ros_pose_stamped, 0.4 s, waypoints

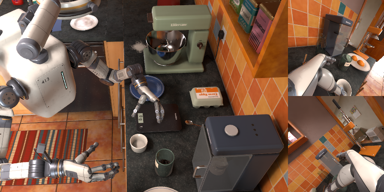R 512 -94 279, 15 98 -11, 98 -13 12, 96, tips 15 -12 123, 21 106 124, 4 106 125, -13 107 122, -28 104 102. L 445 198 146, 35 -72 -60, -92 -40 -6, 96, tips 15 12 123, 21 -106 124, 4 -106 125, -13 -107 122, -28 -104 102. Camera 921 -368 1112, -44 50 -75, 75 66 1
right_pose: {position: {x: 0.5123, y: -0.0936, z: 0.2787}, orientation: {x: -0.534, y: -0.520, z: -0.530, w: 0.404}}
right_gripper: {position: 0.0960}
right_thumb: {thumb_x: 0.0149, thumb_y: -0.0120, thumb_z: 0.1231}
right_index: {index_x: 0.0211, index_y: 0.1056, index_z: 0.1242}
right_middle: {middle_x: 0.0039, middle_y: 0.1063, middle_z: 0.1253}
right_ring: {ring_x: -0.0126, ring_y: 0.1067, ring_z: 0.1216}
right_little: {little_x: -0.0282, little_y: 0.1043, little_z: 0.1022}
left_pose: {position: {x: 0.4453, y: 0.1980, z: 0.1461}, orientation: {x: 0.739, y: -0.503, z: 0.390, w: 0.221}}
left_gripper: {position: 0.0960}
left_thumb: {thumb_x: 0.0150, thumb_y: 0.0120, thumb_z: 0.1231}
left_index: {index_x: 0.0211, index_y: -0.1057, index_z: 0.1242}
left_middle: {middle_x: 0.0040, middle_y: -0.1062, middle_z: 0.1253}
left_ring: {ring_x: -0.0126, ring_y: -0.1069, ring_z: 0.1215}
left_little: {little_x: -0.0282, little_y: -0.1044, little_z: 0.1022}

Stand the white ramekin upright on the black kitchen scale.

right_pose: {position: {x: 0.5123, y: -0.0936, z: 0.2786}, orientation: {x: -0.534, y: -0.520, z: -0.531, w: 0.404}}
left_pose: {position: {x: 0.4454, y: 0.1551, z: 0.0864}, orientation: {x: 0.727, y: -0.539, z: 0.340, w: 0.256}}
